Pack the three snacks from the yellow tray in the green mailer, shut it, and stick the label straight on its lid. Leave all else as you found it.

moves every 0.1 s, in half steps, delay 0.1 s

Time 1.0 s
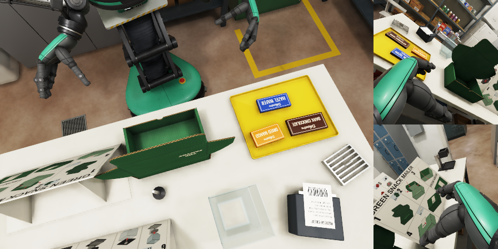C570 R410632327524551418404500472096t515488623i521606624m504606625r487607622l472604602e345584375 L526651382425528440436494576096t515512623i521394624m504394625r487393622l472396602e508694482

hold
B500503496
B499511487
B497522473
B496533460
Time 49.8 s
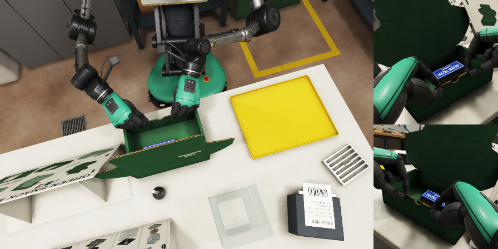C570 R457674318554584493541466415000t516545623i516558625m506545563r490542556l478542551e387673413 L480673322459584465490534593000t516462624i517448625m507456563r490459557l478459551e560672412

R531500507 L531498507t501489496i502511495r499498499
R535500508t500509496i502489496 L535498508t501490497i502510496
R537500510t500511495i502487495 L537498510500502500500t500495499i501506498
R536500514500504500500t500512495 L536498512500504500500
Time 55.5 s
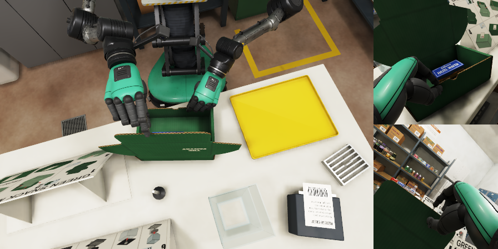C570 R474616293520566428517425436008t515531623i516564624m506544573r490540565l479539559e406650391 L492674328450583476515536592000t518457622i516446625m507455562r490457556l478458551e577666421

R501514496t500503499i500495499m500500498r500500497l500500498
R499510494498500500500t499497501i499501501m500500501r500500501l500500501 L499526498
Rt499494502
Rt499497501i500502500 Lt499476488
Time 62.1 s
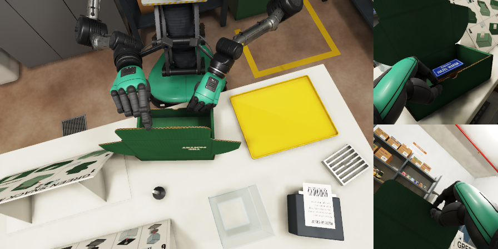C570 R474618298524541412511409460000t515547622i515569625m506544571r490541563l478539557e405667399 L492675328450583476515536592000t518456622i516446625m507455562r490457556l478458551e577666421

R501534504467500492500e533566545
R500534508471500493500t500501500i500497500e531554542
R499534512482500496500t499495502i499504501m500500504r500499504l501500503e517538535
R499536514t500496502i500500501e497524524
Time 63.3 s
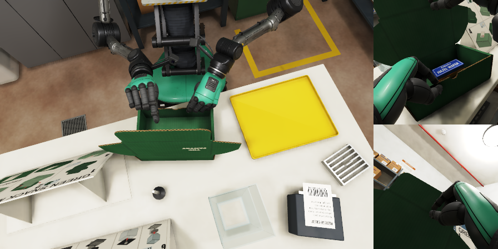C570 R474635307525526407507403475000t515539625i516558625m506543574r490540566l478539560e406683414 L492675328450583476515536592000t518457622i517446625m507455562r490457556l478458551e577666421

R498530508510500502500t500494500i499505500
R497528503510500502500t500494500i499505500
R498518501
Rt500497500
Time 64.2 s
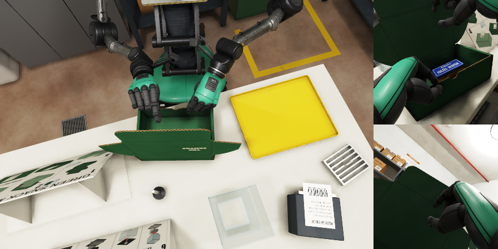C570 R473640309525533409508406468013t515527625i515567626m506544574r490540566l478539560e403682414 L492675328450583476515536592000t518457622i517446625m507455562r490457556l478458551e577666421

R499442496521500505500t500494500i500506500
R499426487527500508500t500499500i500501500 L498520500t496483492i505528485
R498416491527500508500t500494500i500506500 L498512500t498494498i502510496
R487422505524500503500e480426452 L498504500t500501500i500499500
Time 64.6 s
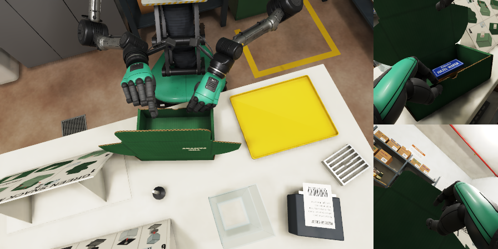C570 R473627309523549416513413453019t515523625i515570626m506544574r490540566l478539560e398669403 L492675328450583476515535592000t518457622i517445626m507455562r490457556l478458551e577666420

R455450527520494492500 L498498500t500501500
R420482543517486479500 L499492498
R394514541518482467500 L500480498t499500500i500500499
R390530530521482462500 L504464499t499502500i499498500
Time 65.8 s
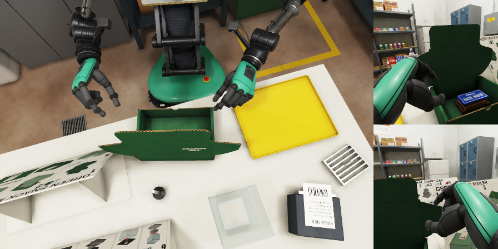C570 R441635312554549432454450427024t515520625i515574626m506544574r490540566l478539560e388678418 L516650321432558454491556583018t515477624i515430625m507457573r490461564l478460557e588661432

R485530476521528462500 L530486468511462533500t500503500i500496500
R485528478521528462500 L521490470517460533500t500502500r500500502l500500502
R486526480521528462500 L515490471519460531500r500499501
R485526478521528464500 L513490472520460529500r500499501l501500501
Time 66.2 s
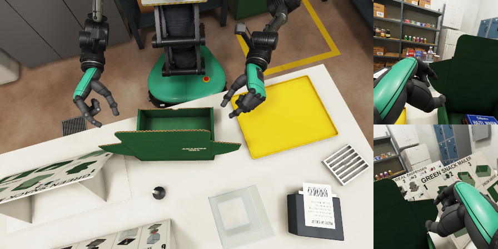C570 R438641308554545429430477432024t515520625i515574626m506544574r490540566l478539560e400682416 L521647314433547442459542581023t515480624i515427625m506457574r490460565l478460559e575675430

R482526469520526468500 L509490471520458529500
R482524461517522471500e520484474 L507490471520458529500
R482518461510514482500e491478475 L507488471522460530500
R485508468e484480482 L507488471520462527500i500499500
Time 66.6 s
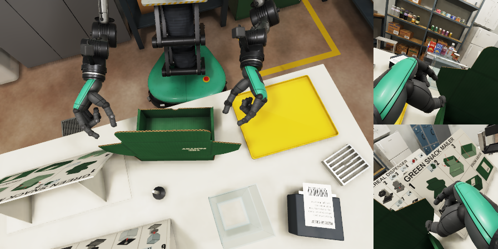C570 R434645300552542426418500442024t515520625i515574626m506544574r490540566l478539560e405680411 L524645308442542431431519570024t515480624i515426625m506457574r490460566l479460559e560681422

R492502482e492490490 L509490463519464525500
L510494455517468522500
L512498458511480515500
R500500500 L510502467
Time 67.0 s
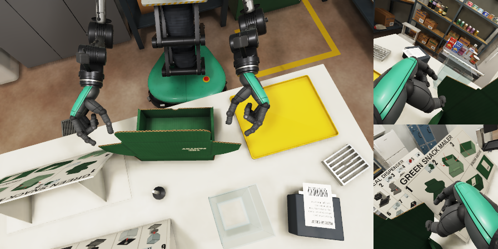C570 R433646298552543426418500443024t515520625i515574626m506544574r490540566l478539560e404679410 L527643299450542424417500555024t515480624i515425625m506457574r490460566l479460559e549678412

L506502481
Le507494497
hold
hold
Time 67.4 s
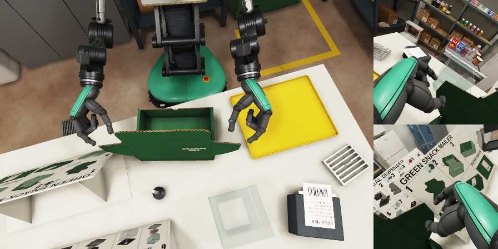C570 R433646298552543426418500443024t515520625i515574626m506544574r490540566l478539560e404679410 L528643296451542424416500554024t515480624i515425625m506457574r490460566l479460559e550677411

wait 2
R501498502
hold
R501498502
R500498502
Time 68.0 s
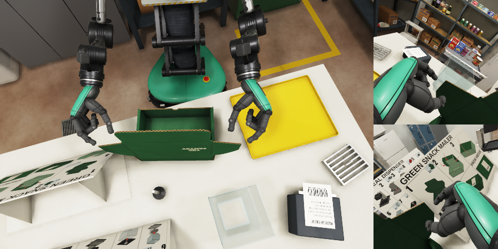C570 R434645298552543426418500443024t515520625i515574626m506544574r490540566l478539560e404679410 L528643297451542424416500554024t515480624i515425625m506457574r490460566l479460559e550677411

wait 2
R504496517 L498500516
R509490533500498502500 L496502534500502498500
R514478544495490511500 L495506548494512490500i499501500
R518470547488482524500 L492506552488524483500i499500500
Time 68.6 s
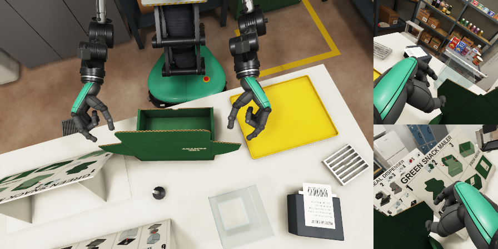C570 R435644302552543426419499442024t515520625i515574626m506544574r490540566l478539560e403680412 L527644301450542424417501555024t515480624i515425625m506457574r490460566l479460559e552680415

R520468537484476533500 L490508543483532476500t500495500i500504500r500500499
R521468525483474537500t500501500e451486509 L490508533482536473500t500499500i500501500r500500501
R519470517483472537500e448480504 L490510524482538473500t501496500i501504500r500500499
R516468518483472537500i500499500 L490510524482538473500t500501500i500501500r500500501
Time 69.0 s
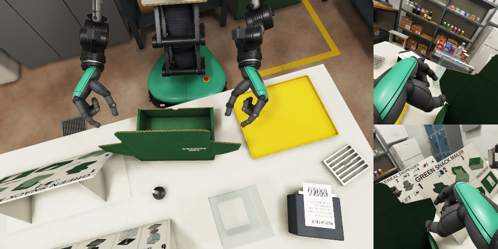C570 R439638309553547430432474431024t515520625i515574626m506544574r490540566l478539560e393678414 L525646309442544432433522571021t515478624i515427625m506457574r490460566l479460559e563681425

R518470519483472539500 L490510524480538473500
R518466519483472539500 L490508524480538473500e574460534
R518468519483472537500 L488508526482538473500e578446528
R519468517485472538500t500501500 L486508525482538473500i500501500e575434521
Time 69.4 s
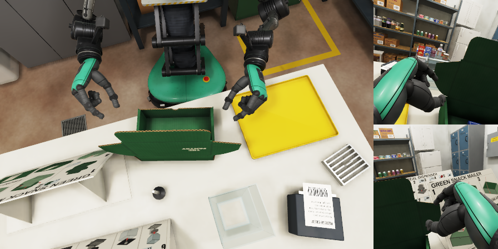C570 R443632313552554434458450425023t515520625i515573626m506544574r490540566l478539560e384673414 L522648315434548442460543581021t515478624i515428625m506457574r490460567l479460559e578674432

R524466514485472540500 L480510526484538472500t500495499i500505499m500500499r500500499
R526462510487474540500i500499500 L471514526489536469500t500498500i500502500m500500501
R539458501491476541500 L453522526499532467500t500497500i500503500m501500500
R550452489496480544500t500501500i500499500 L431528525510526465500t501493499i501508499m500500498r500500498l500500498
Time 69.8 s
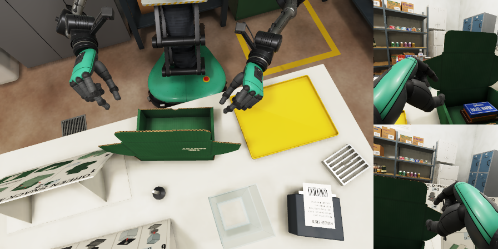C570 R448626316548562438489434426022t515521625i515573626m506543574r490540566l478539560e378663410 L517651321432557454491556582017t515476624i515430625m506457574r490460566l479460559e588661432

R569446469506490546500 L413534523520516468500t500500501i500501500m500499500r500500501l500501500
R583440453512498546500i500499500 L405538519526508469500t500495499i500506499m500500499r500500499l500500499
R592440441515504542500 L412542517525502473500t499502501i499497501m500500502r500500501l500500501
R586450438514506538500 L427546514522502476500t499499500i499500500l500500501
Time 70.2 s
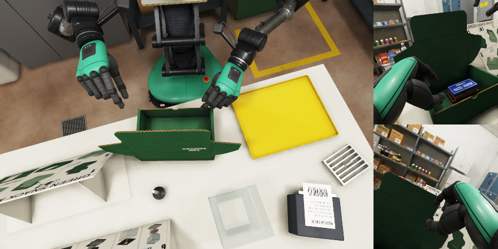C570 R462616309529577443515438423021t515522625i515572626m506543574r490540566l478539560e393644393 L499660326443577470511543590011t515472624i516435625m506457573r490460565l479461558e580662421

R565472439509506525500 L457548510514502485500t500497500i500502500m500500501
R542494442504504511500 L482546506506500493500t500499500i500501500
R521506452 L495540503t500496499i500504499
R512508466 L498526500t500499500i500501500
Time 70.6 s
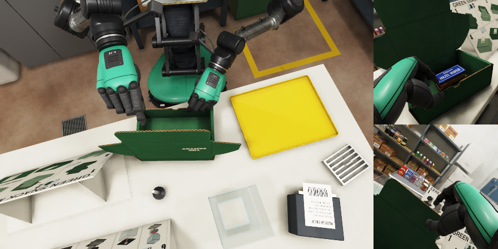C570 R473611297514584447522446419021t515522625i515572626m506543574r490540566l478539560e407633387 L492670328451584477515534593010t515471624i515435625m506457574r490460566l479461559e576665419

R506506483 L500512500t500497500i500503500
L500504500t500498501i500502501
Lt500497501i500503501
Lt500496500i500504500
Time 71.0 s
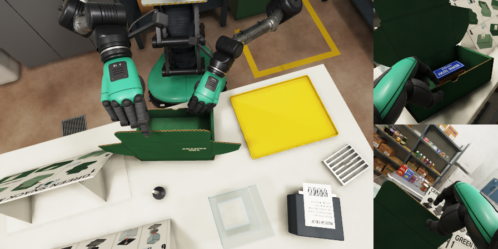C570 R474612293514583447521445419021t515522625i515572626m506543574r490540566l478539560e409633387 L492673327450584477515534593006t515468624i515438626m506457574r490460566l479461559e576666419

Lt500495500i501506500
Lt500495500i501506500
Lt500496500i501506500
Lt500495500i501506500
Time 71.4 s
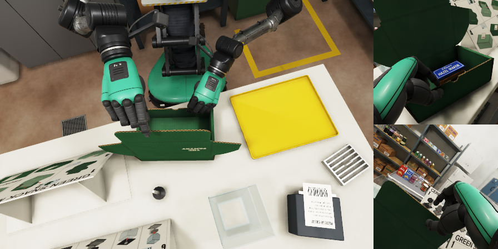C570 R474612293514583447521445419021t515522625i515572626m506543574r490540566l478539560e409633387 L492673327450584477515534593000t515463625i516444626m506457574r490460566l479461559e576666419

Lt500492497i501508497
Lt502480491i504521490m500500498r500500497l500500498
Lt504469484i506531482m500500497l501500497
Lt504467482i507531480m500500497r500500497
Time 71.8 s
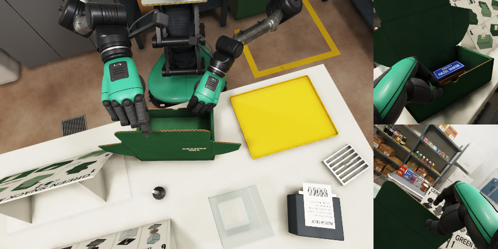C570 R474612293514583447521445419021t515522625i515572626m506543574r490540566l478539560e409633387 L492673327450584477515534593000t516461624i516448626m506457573r490460564l478461558e576666419

Lt503467483i507532481m500500497r500500497l501499497
Lm500500497r500500497
Lt502469484m500500497r500500497l500500498
Li507533480m500500497r500500497l500500498
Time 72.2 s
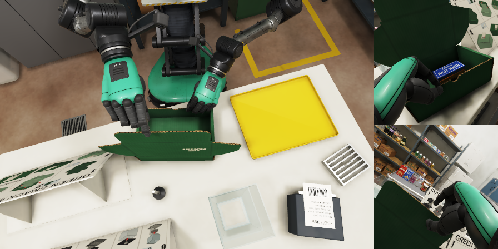C570 R474612293514583447521445419021t515522625i515572626m506543574r490540566l478539560e409633387 L492673327450584477515534593000t517459623i516447626m506457568r490460560l479460555e576666419

hold
L500500502i507534480m500500497r500499498l500499498
L500508502
L500518500
L500524500t501470484m500499498r499499499l500499499
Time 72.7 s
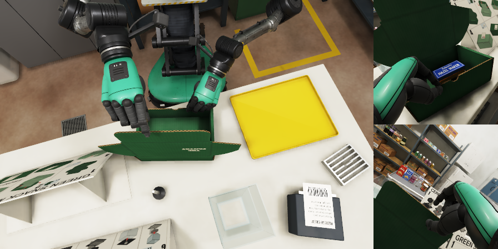C570 R474612294514583447521445419021t515522625i515572626m506543574r490540566l478539560e409633387 L492673327450584477515535593000t517459623i516447626m506457565r490459558l479459552e576666420

L500530500
L500530500
L499526498t499473486m500499499r500499499
hold
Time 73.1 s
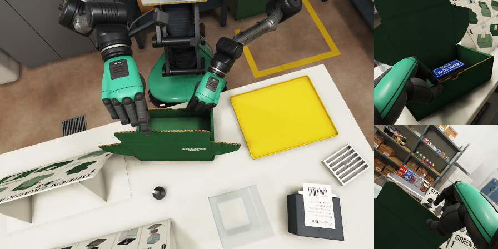C570 R474612294514583447521445419021t515522625i515572626m506543574r490540566l478539560e409633387 L492674328450583476514536592000t519456622i516446626m506456563r490459557l478458551e576667421

Lt497475487i507536479r500499499
hold
R499500496
R499500494
R498502491
R498502491
Lt496476488i507536478r500499499
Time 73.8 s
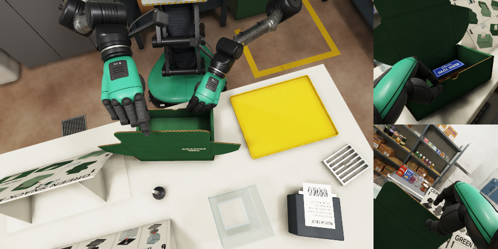C570 R474612293514583447521445419021t515522625i515572626m506543574r490540566l478539560e409632387 L492674328450583476514536592000t519456622i516446626m506455563r490458556l478458551e576667421

hold
hold
R499508496t500501500i500499500 L499524498
R499516496498500500500 L499526498
R499526494t500505499i500494499m500500499r500500499e489514504 L499528498
